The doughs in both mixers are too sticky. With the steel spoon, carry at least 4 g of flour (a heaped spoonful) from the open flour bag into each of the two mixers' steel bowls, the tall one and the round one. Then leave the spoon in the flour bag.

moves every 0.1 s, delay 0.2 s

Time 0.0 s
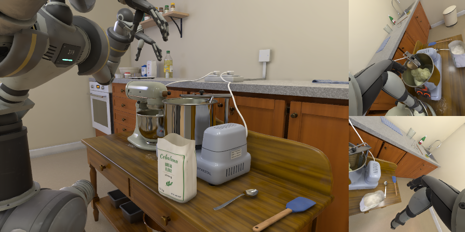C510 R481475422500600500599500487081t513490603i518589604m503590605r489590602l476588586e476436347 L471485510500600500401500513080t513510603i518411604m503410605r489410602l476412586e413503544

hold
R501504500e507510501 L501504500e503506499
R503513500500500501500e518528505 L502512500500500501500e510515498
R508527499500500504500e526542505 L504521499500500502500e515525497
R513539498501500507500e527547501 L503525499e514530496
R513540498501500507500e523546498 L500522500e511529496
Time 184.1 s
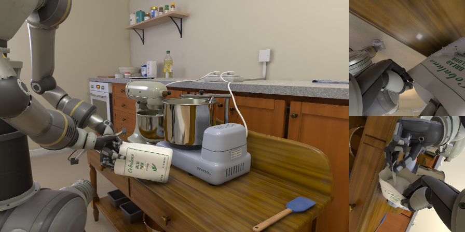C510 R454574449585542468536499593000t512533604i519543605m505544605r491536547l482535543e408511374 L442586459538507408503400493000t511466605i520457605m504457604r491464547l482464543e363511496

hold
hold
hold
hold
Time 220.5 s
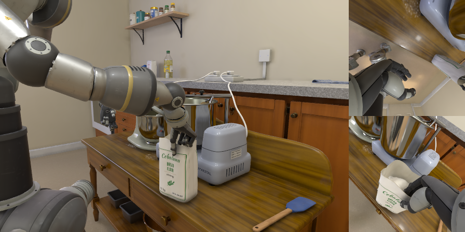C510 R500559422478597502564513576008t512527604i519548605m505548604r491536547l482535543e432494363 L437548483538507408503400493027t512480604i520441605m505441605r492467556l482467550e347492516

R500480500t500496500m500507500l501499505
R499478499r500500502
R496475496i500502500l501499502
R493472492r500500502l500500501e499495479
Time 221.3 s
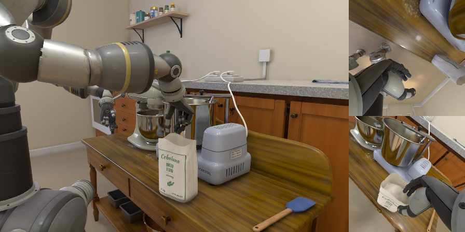C510 R497538419478598502564513576032t513517604i520561605m505562605r492534554l482533549e432491350 L437548483538507408503400493027t512480604i520441605m505441605r492467556l482467550e347492516

R491473489
R494481492
R497490496
hold
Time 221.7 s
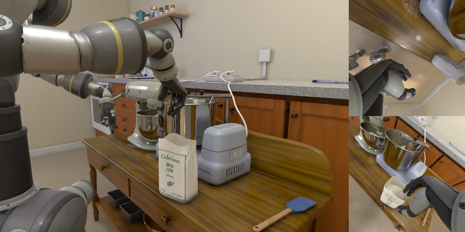C510 R493526414478597502564513576032t513517604i520561605m505562605r492534555l482533550e431488342 L437548483538507408503400493027t512480604i520441605m505441605r492467556l482467550e347492516

hold
hold
hold
hold
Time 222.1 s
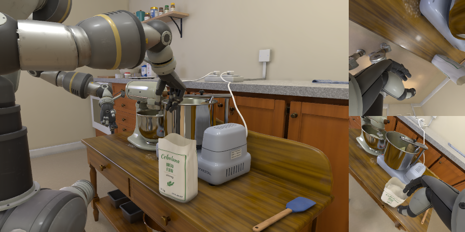C510 R492524413478597502564513576032t513517604i520561605m505562605r492534556l482533550e431488342 L437548483538507408503400493027t512480604i520441605m505441605r492467556l482467550e347492516

hold
hold
hold
hold
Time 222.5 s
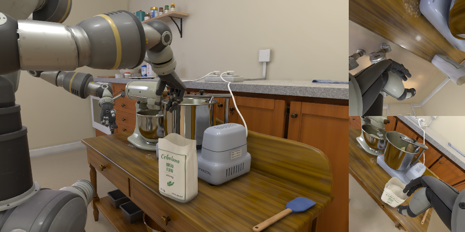C510 R492524413478597502564513576032t513517604i520561605m505562605r492534556l482533550e431488342 L437548483538507408503400493027t512480604i520441605m505441605r492467556l482467550e347492516

hold
hold
hold
hold
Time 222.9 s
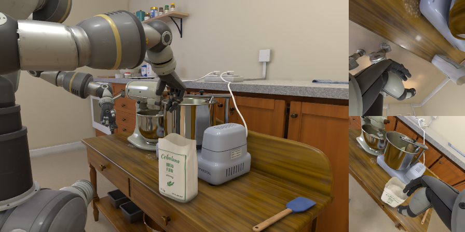C510 R492524413478597502564513576032t513517604i520561605m505562605r492534556l482533550e431488342 L437548483538507408503400493027t512480604i520441605m505441605r492467556l482467550e347492516

done
